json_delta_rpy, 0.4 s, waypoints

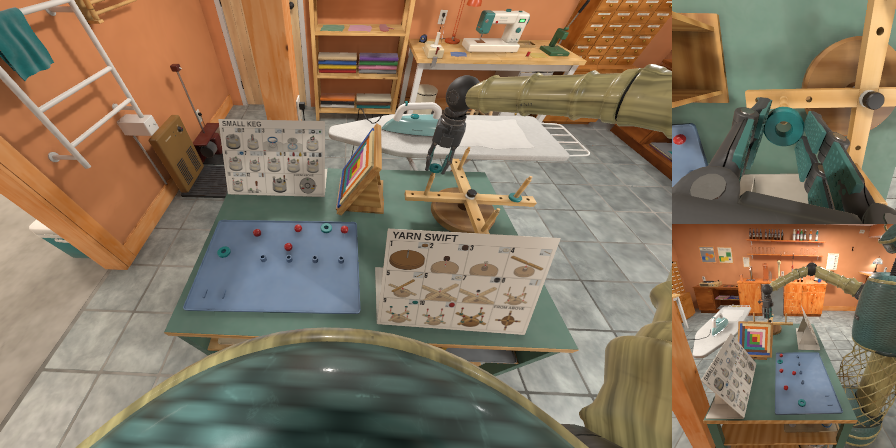R 853 -298 1034, 0 0 -100, -32 -95 0, 39. Base. Head 3 50. Camera 127 3 1564, 64 4 -77, 6 -100 0

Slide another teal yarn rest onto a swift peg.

{"arm": {"position": {"x": -1.1, "y": 1.4, "z": -62.1}, "grip": 0.28}}
